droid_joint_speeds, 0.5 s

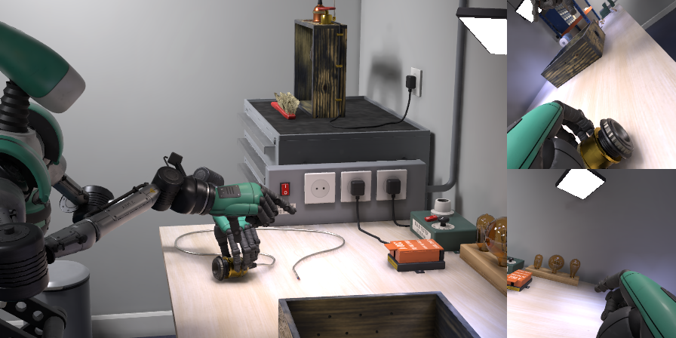R joints 63 81 -45 133 33 -46 85, 569 -213 975, 52 36 -77, 85 -19 49, 72, tips 15 -12 123, 15 105 124, 6 43 75, -10 40 66, -21 39 60. L joints 45 32 -28 101 74 -69 -41, 550 71 790, 12 -23 -97, -29 92 -26, 41, tips 16 -19 124, 21 -73 126, 4 -75 125, -12 -68 122, -28 -70 109. Torso joints 152. Camera 309 -1719 1455, 15 96 -24, 99 -16 0

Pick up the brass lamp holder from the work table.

[0.16, -0.21, 0.05, -0.10, 0.30, -0.27, -0.11, 0.43, 0.000, 0.022, 0.002, -0.001, -0.021, 0.002, 0.000, 0.000, 0.000, 0.000, 0.000, 0.000, 0.000, 0.000, 0.000, 0.13, -0.02, 0.06, 0.09, 0.02, -0.09, 0.29, 0.73, 0.000, 0.000, 0.000, -0.001, 0.002, 0.000, 0.000, 0.000, 0.000, 0.000, 0.000, 0.000, 0.000, 0.000, 0.000, 0.000]
